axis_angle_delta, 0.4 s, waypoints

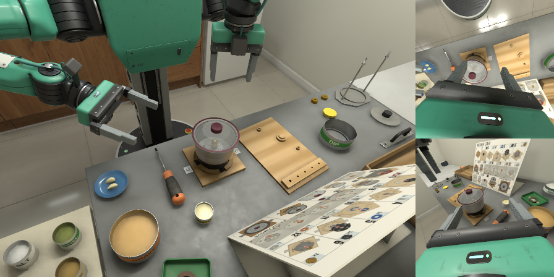R 507 -168 183, 63 73 -26, 76 -65 0, 110. L 489 72 232, 0 -1 -100, 42 91 -1, 80. Base. Camera 906 -230 550, -58 35 -74, 46 89 6

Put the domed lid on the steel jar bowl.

done
